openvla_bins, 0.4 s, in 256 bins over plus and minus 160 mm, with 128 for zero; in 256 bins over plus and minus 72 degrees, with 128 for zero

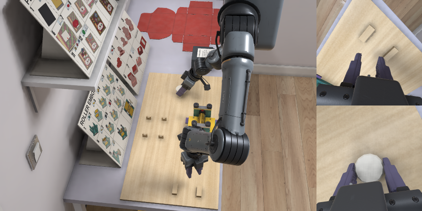R 119 -81 2151, -42 49 76, 39 -66 64, 55. L 141 265 1682, 3 71 71, -93 28 -25, 32. Base. Camera 1498, -3 -71 -71

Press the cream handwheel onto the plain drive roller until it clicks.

128 123 122 123 133 127 121 128 128 128 128 128 128 88 128 128 128
